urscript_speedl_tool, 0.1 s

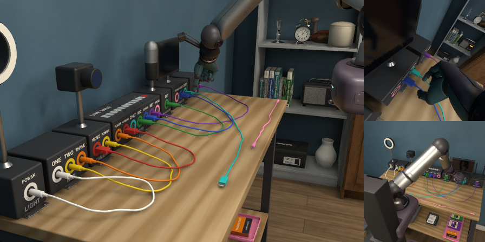R 51 321 1346, -29 95 7, 24 1 97, 14, tips 15 27 124, 15 68 125, 7 44 70, -10 42 62, -21 40 57. Base. Camera 1196, 0 32 95, 100 0 0

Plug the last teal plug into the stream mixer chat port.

speedl(in_tool([-0.046, -0.273, -0.007, 0.26, -0.01, -0.62]), a=5)
rq_move(220)
set_thumb([0.000, 0.000, 0.000])
set_index([0.000, 0.000, 0.000])
set_middle([0.000, -0.009, -0.013])
set_ring([0.000, 0.000, 0.000])
set_little([0.000, 0.000, 0.000])
set_base([0.000, 0.000, 0.00])
